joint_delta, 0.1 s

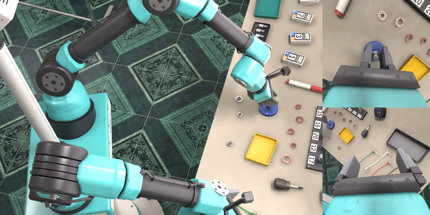R joints 15 13 113 45 19 96, 555 -383 232, 67 30 -68, 38 -92 -4, 94. L joints -7 53 84 126 -25 46, 738 81 59, 48 -2 -88, -5 -100 -1, 23. Camera 445 -921 1546, -5 57 -82, 99 -8 -12

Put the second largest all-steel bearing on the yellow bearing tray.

L495479502532485468490
